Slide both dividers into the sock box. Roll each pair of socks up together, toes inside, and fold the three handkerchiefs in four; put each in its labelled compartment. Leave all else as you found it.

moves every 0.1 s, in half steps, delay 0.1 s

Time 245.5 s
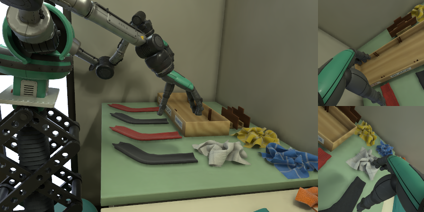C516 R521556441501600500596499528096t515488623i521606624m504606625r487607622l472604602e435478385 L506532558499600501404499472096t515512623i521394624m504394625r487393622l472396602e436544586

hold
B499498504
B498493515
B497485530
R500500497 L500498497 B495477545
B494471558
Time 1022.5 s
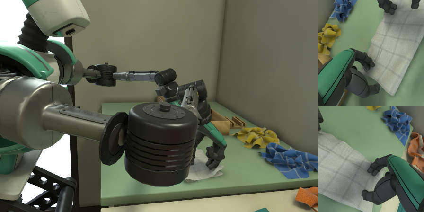C516 R538588418477597493593524527045t515517624i524577625m506577625r490540566l478539559e503537332 L522590467477597507407476528044t514483624i524423626m506424625r490460566l479461559e447545526

R517500487 L513500520
R518500486 L513500517500504500500
R518498486 L513498520
R518496486e498490493 L513492517500506500500
R520492487 L513488517500510500500
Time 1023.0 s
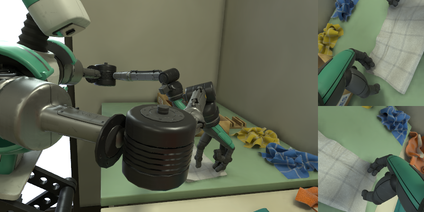C516 R543588415476597494593525527045t515517624i524577625m506577625r490540566l478539559e503537330 L525589472477597507408476531044t514483624i524423626m506424625r490460566l479461559e447545526

R521490485 L512484514500514500500
R521488485 L510484513500512500500
R520474493501500496500 L505474504500510497500
R521458498502500494500 L498466493500508497500
R519448501502500494500 L491460488500510497500
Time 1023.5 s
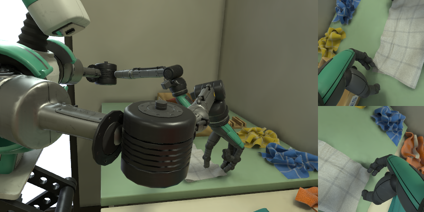C516 R548585412477597494593524527045t515517624i524577625m506577625r490540566l478539559e502535329 L528586476478597509411476539044t514483624i524423626m506424625r490460566l479461559e448543526

R516448502502500494500 L492458487500510497500
R518448503500500493500 L494458488498508496500
R518450503500500493500 L492462487497508498500e500482503
R512468501 L493476492
R503486500 L497490498500502500500
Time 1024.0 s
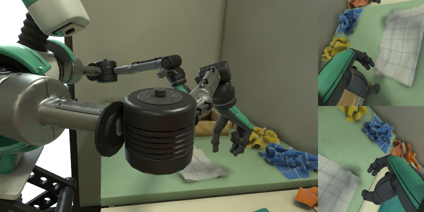C516 R553573412483598495594518527045t515517624i524577625m506577625r490540566l478539559e503531331 L527576472482598510414479546044t514483624i524423626m506424625r490460566l479461559e448540527

hold
hold
L500498500
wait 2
L500498500
hold
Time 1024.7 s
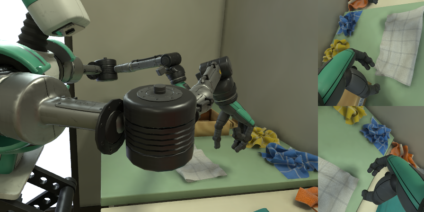C516 R553571412483598495595517528045t515517624i524577625m506577625r490540566l478539559e503530331 L526574472482598510414479547044t514483624i524423626m506424625r490460566l479461559e448539527

hold
R509496502502500497500 L499500482498512499500
R518492503502500494500 L499504464496522495500
R523490502503500492500 L500506453495530494500
R523490502503500492500 L502508454495530494500
R524490501502500491500 L500508456494530495500
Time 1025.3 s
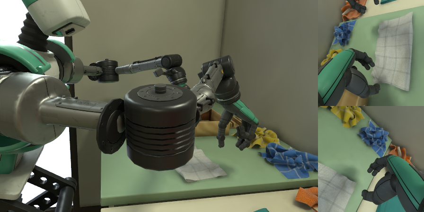C516 R557570413487599497595513528045t515517624i524577625m506577625r490540566l478539559e503530331 L527575465486599510422483560044t514483624i524423626m506424625r490460566l479461559e450541525

R523492502502500491500 L502508454494530495500
R523492502502500491500e500492503 L500506456495530494500
R523492502503500492500 L500506453495530494500
R523490502503500492500 L499506454493530492500
R523490502503500492500 L500508456492530494500
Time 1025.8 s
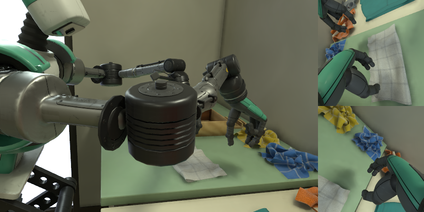C516 R563568414494600498596507528045t515517624i524577625m506577625r490540566l478539559e503529332 L527577454493599508439490579044t514483624i524423626m506424625r490460566l479461559e454544522

R526492505503500490500 L503516460494528495500
R527494507504500488500 L505524464492526497500
R528496509505500486500 L503530465494524498500
R528496509505500486500 L502530467492524497500
R528496509503500485500 L502530464492526497500
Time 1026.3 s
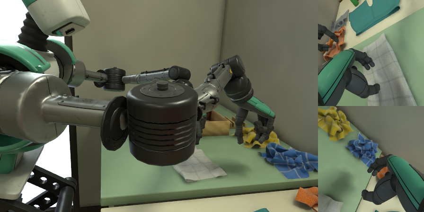C516 R570566415503600501596497528045t515517624i524577625m506577625r490540566l478539559e504530333 L528582444498600503459496591044t514483624i524423626m506424625r490460566l479461559e458548517

R527496507502500487500 L503530470494524495500
R518496506 L503518480497514498500
L499508492
R499498502501500498500
L499498502500500500500
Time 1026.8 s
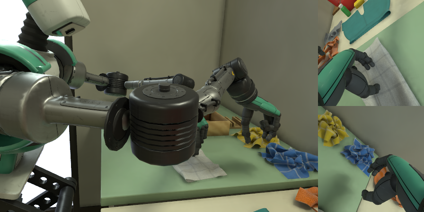C516 R575566417510599503595490528045t515517624i524577625m506577625r490540566l478539559e504531335 L529588439500600500471500596044t514483624i524423626m506424625r490460566l479461559e461552513

L500498500
hold
L500504500
L500512500
L502518501e499502502
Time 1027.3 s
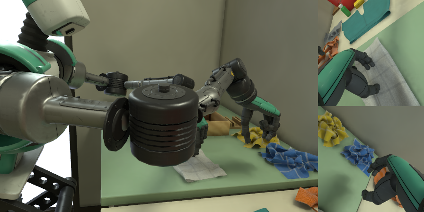C516 R575566417510599503595489528045t515517624i524577625m506577625r490540566l478539559e504531334 L529588439500600500472500596044t514483624i524423626m506424625r490460566l479461559e461552513

L502522501e499502502
L502516501
L500508500
hold
hold
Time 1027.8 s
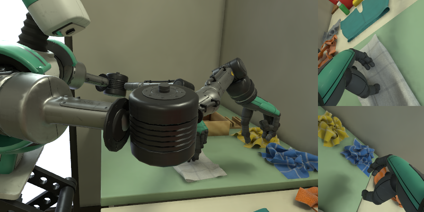C516 R575566417510599503595489528045t515517624i524577625m506577625r490540566l478539559e504531334 L529592439500600500472500596044t514483624i524423626m506424625r490460566l479461559e460553514

hold
L498500499
L498504499
L500508500
L500508500
L500508500
L500510500
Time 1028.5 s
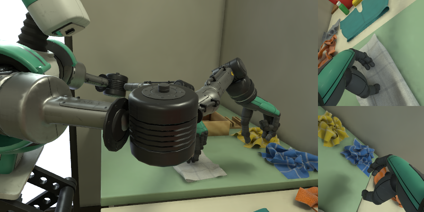C516 R575566417510599503595489528045t515517624i524577625m506577625r490540566l478539559e504531334 L529593439500600499472501596044t514483624i524424625m506424625r490460566l479461559e460553513

L500510500500502500500t501500500
L499508502
Lt501500500m500499500
Lm500499501
hold
hold
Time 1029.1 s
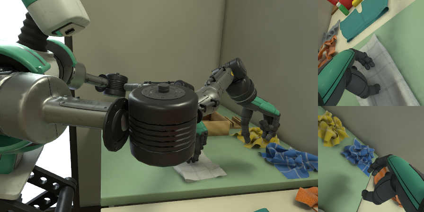C516 R575566417510599503595489528045t515517624i524577625m506577625r490540566l478539559e504531334 L529593439500600499472501596045t515483624i524424625m506424625r490460566l479461559e460553513

Lt501500501
Li500499500
hold
Lt501501500
Lm499499500
hold
hold
Li500501500
hold
Lm501498500
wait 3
Lt501501500
Lt500499500
Lt501492499i499504499m500503499r500500499l500500499
Lt501486498i499507499m500506499r500500497l500500497
Lt501482497i499509499m499508499
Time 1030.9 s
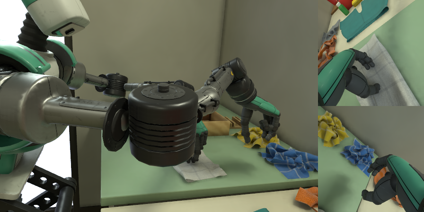C516 R575566417510599503595489528045t515517624i524577625m506577625r490540566l478539559e504531334 L529593439500600499472501596041t515480624i523425625m507424624r490460565l479461559e460553513

Lt501485497i500508499m499507499r500500497l501500497
L500508500m500506499r500500497l501499498
Li500505500m500505500l501499498
Lt500501501m500502500r499500497l500500498
L498508503t500504502i500501501m500500501l500500498
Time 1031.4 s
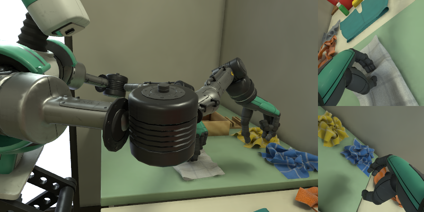C516 R575565416510599503595489528045t515517624i524577625m506577625r490540566l478539559e504531334 L529593438500600499472501596014t516463621i523434624m506434624r491460561l479460555e460554513

Lt499505502r500499497l500500498
L499510504r500499499
Lt499505502i500499501m500499501r500500502l501500502
Lt499506502i501499501m500500501r500501508l500501507
L499510502t499507502
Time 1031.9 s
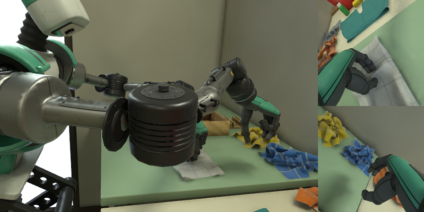C516 R575565416510599503595489528045t515517624i524577625m506577625r490540566l478539559e504531334 L529593438500600498472502596019t515468623i523434625m506433625r490459560l479460554e460554513

L499510502t500503501i501498501m500499501
Lt500496499i500502499m500502499r500499500
Lt501490497i499504499m500505498r500500497l500500498
L498508503t501488497i499506499m500506498l501500497
Lt501489497i499505499m500505499r500500497
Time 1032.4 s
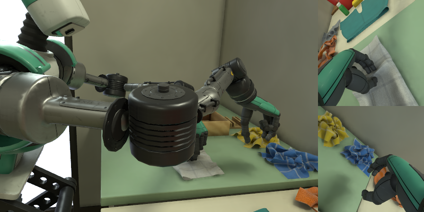C516 R575566417510599503595489528045t515517624i524577625m506577625r490540566l478539559e504531334 L529593438500600499472501596011t516463622i523437624m506437624r490460564l479461558e460554513

L500508503t501493498i500504499m500504499r500500497l501499497
Lt500494498i500504499m500504499r500500497
Li500504500r500500497l500500498
L499508502t500496499m500503499r500500497l500500498
Lt500495499m500503499l500500498
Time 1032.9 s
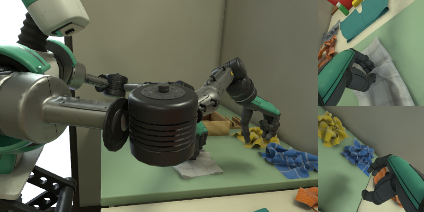C516 R575565417510599503595489528045t515517624i524577625m506577625r490540566l478539559e504531334 L529593438500600499472501596000t516456620i523441624m506441623r491460559l479460554e460554513

Li499504499m500504499r499499498l500499498
Lt500494498
Li499505499m500505499l500499499
Lt500493498r500499499l500499499
hold
Li500506498r500498499l500499499
Lt500492497m499505498
hold
hold
L498508503
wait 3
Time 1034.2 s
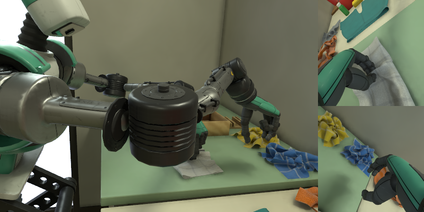C516 R575566416510599503595489528045t515517624i524577625m506577625r490540566l478539559e504531334 L529593438500600499472501596000t517456622i523441624m506442624r490457556l478458551e460554513

L499498502
L499486502
L499476502
L499468502
L499468502
L500470500
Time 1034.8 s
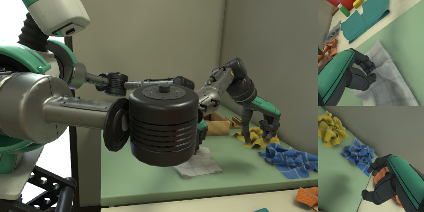C516 R575566417510599503595489528045t515517624i524577625m506577625r490540566l478539559e504531334 L529588439500600499472501596000t517456622i524441624m506443624r490457556l478458551e460552514

L500472500
L500472500
L500470500
L500470500500498500500
L498470499
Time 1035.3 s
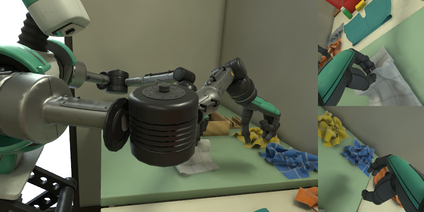C516 R575566417510599503595489528045t515517624i524577625m506577625r490540566l478539559e504531334 L529581439500600499472501596000t517456622i524441624m506443624r490457556l478458551e461550514

R500500500 L497470500
L500470500
L500470500
L500472500502500501500
L497470500
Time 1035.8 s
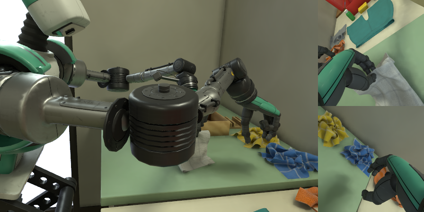C516 R575566417510599503595489528045t515517624i524577625m506577625r490540566l478539559e504531334 L529574439500600499472501596000t517456622i524441624m506443624r490457556l478458551e463547513

L500470500
L500470500
L500472500e504482501
L497470500
L499470502
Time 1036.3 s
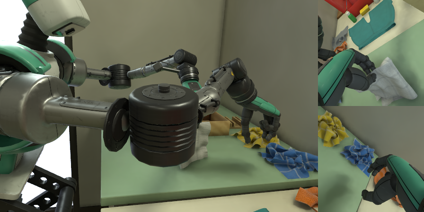C516 R575566417510599503595489528045t515517624i524577625m506577625r490540566l478539559e504531334 L529567439500600500472500596000t517456622i524441624m506443624r490457556l478458551e464544513

L498470499
L500470500
L500472500
L500482500
hold
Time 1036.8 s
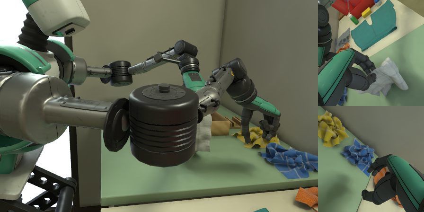C516 R575566417510599503595489528045t515517624i524577625m506577625r490540566l478539559e504531334 L529560439500600500472500596000t517456622i524441624m506443624r490457556l478458551e465540513

hold
hold
hold
hold
L499500502
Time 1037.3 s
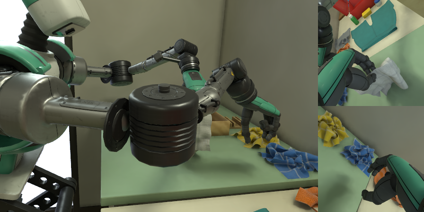C516 R575566417510599503595489528045t515517624i524577625m506577625r490540566l478539559e504531334 L529559439500600500472500596000t517456622i524441624m506443624r490457556l478458551e465540512

hold
hold
hold
hold
hold
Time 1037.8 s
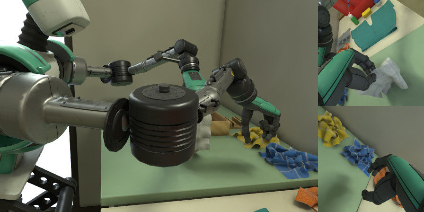C516 R575566417510599503595489528045t515517624i524577625m506577625r490540566l478539559e504531334 L529559439500600500472500596000t517456622i524441624m506443624r490457556l478458551e465540513

L500500500
hold
hold
hold
hold
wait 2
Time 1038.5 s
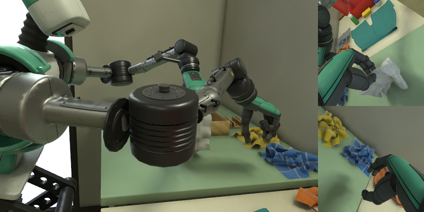C516 R575566417510599503595489528045t515517624i524577625m506577625r490540566l478539559e504531334 L529560439500600500472500596000t517456622i524441624m506443624r490457556l478458551e465540513

hold
hold
L493498520501486498500
L486498539501472498500
L481496553500464500500
L482496551500464500500
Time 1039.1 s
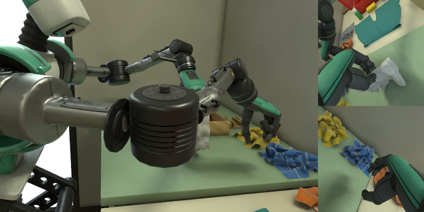C516 R575566416510599503595489528045t515517624i524577625m506577625r490540566l478539559e504531334 L528559444500600501460500592000t517456622i524441624m506443624r490457556l478458551e462540516

L484496553500464500500
L483498550500464500500
L483498550500464500500
L484496553502466501500e452486532
L484496553500466500500
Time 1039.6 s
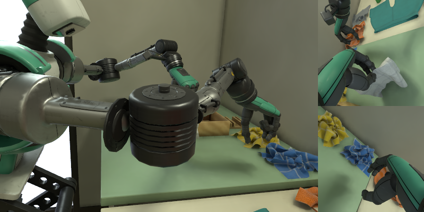C516 R575566417510599503595489528045t515517624i524577625m506577625r490540566l478539559e504531334 L523559457500600500434500575000t516456622i524441624m506443624r490457556l478458551e450539526

L484496553500464500500
L483498550500464500500
L483496550502464501500
L486498549502468501500
L489498549500470500500
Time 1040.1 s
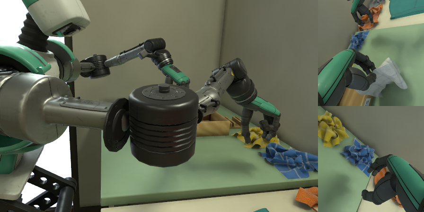C516 R575566417510599503595489528045t515517624i524577625m506577625r490540566l478539559e504531334 L519558470500600501414499551000t516456622i524441624m506443624r490457556l478458551e438537532

L492500548500470500500
L490498547500470500500
L490500547500470500500
L489500549500470500500
L490500547502470501500
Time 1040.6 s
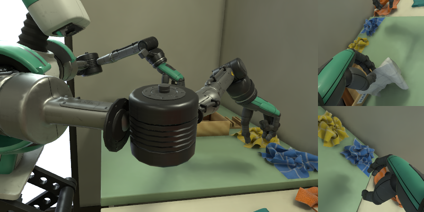C516 R575566417510599503595489528045t515517624i524577625m506577625r490540566l478539559e504531334 L517558482500600500404500527000t516456622i524441624m506443624r490457556l478458551e428535535

L492498548502470501500
L491498546500470500500
L490500547500468500500
L490500547500470500500
L490498550500470500500
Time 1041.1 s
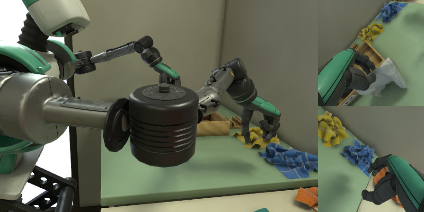C516 R575566417510599503595489528045t515517624i524577625m506577625r490540566l478539559e504531334 L514558494500600501400500501000t516456622i524441624m506443624r490457556l478458551e421533536

L492498548500470500500
L491500546502472501500
L493500530502482501500
L497498510500492500500
hold
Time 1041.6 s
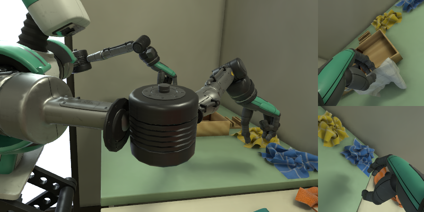C516 R575566417510599503595489528045t515517624i524577625m506577625r490540566l478539559e504531334 L512558504499600500402499480000t516456622i524441624m506443624r490457556l478458551e416532537

hold
hold
hold
hold
hold
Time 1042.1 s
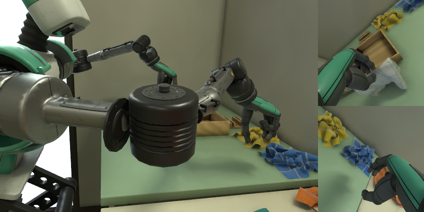C516 R575566417510599503595489528045t515517624i524577625m506577625r490540566l478539559e504531334 L513558504499600500402499480000t516456622i524441624m506443624r490457556l478458551e416532537

hold
hold
hold
hold
hold
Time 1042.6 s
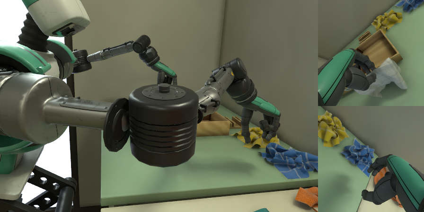C516 R575566417510599503595489528045t515517624i524577625m506577625r490540566l478539559e504531334 L513558504499600500402499480000t516456622i524441624m506443624r490457556l478458551e416532537

hold
hold
hold
hold
hold
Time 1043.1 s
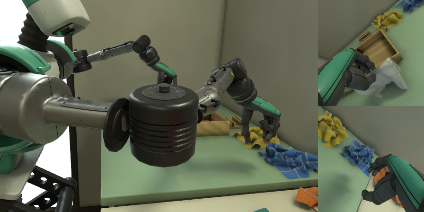C516 R575566417510599503595489528045t515517624i524577625m506577625r490540566l478539559e504531334 L513558504499600500402499480000t516456622i524441624m506443624r490457556l478458551e416532537

hold
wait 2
L509504502
L519510504499500502500
L526514505500500503500
L527512507500500503500
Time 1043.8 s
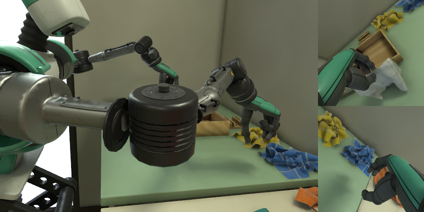C516 R575566417510599503595489528045t515517624i524577625m506577625r490540566l478539559e504531334 L515559504499600500402499480000t516456622i524441624m506443624r490457556l478458551e418533537

L526512505e525500496
L525512506499500502500
L526510505499500502500
L526512505
L526512505500500503500
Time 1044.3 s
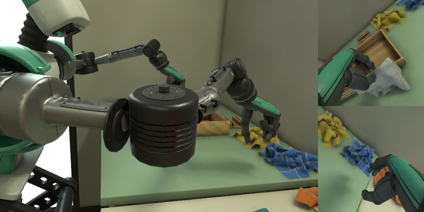C516 R575566417510599503595489528045t515517624i524577625m506577625r490540566l478539559e504531334 L522563506496600499402496480000t516456622i524441624m506443624r490457556l478458551e424534536

L525512506
L526510505500500503500
L525512503
L525512503499500502500
L525512506499500502500
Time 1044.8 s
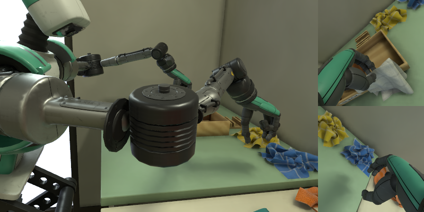C516 R575566417510599503595489528045t515517624i524577625m506577625r490540566l478539559e504531334 L528566507494600499402494480000t516456622i524441624m506443624r490457556l478458551e430536534

L524512505500500503500
L522514504500500503500
L519514504500500503500
L519516504498500503500
L519516504
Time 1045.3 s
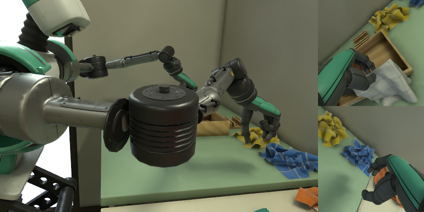C516 R575566417510599503595489528045t515517624i524577625m506577625r490540566l478539559e504531334 L534569508491600499402491480000t516456622i524441624m506443624r490457556l478458551e436537533

L520516503500500503500
L519514504500500503500
L519514504499500504500
L519514504
L520514503500500503500
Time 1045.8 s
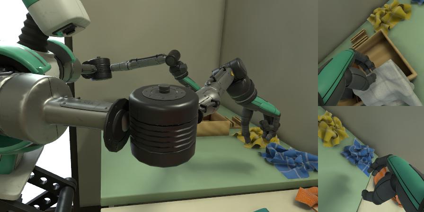C516 R575566417510599503595489528045t515517624i524577625m506577625r490540566l478539559e504531334 L539574509488599497403487480000t516456622i524441624m506443624r490457556l478458551e441539530

L519514504500500503500
L518514503500500503500
L518514503
L518514503499500502500
L519512504
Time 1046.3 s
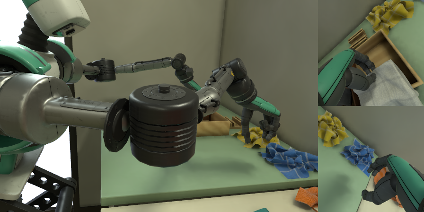C516 R575566417510599503595489528045t515517624i524577625m506577625r490540566l478539559e504531334 L543577510486599497403485480000t516456622i524441624m506443624r490457556l478458551e445540528

L519512504500500503500
L518514503500500503500
L515512503
L510508503
hold
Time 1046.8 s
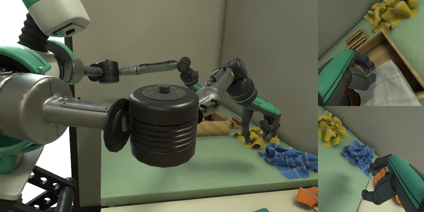C516 R575566417510599503595489528045t515517624i524577625m506577625r490540566l478539559e504531334 L548581511483599497403483480000t516456622i524441624m506443624r490457556l478458551e450541525

hold
hold
hold
hold
hold
